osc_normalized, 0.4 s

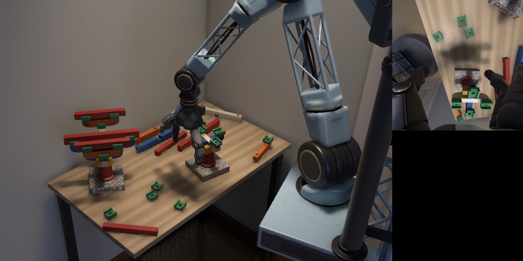R 560 -95 182, 2 3 -100, 86 -52 0, 129, tips 0 -77 176, 30 124 157, 0 75 178, -30 125 156. Camera -102 1186 1226, 36 -74 -56, -89 -45 1

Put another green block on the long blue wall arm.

[-0.030, 0.100, 0.071, -0.064, 0.046, -0.534, -0.36, 0.000, 0.040, 0.001, 0.000, 0.000, 0.000, 0.000, -0.088, 0.000, 0.000, 0.000, 0.000]
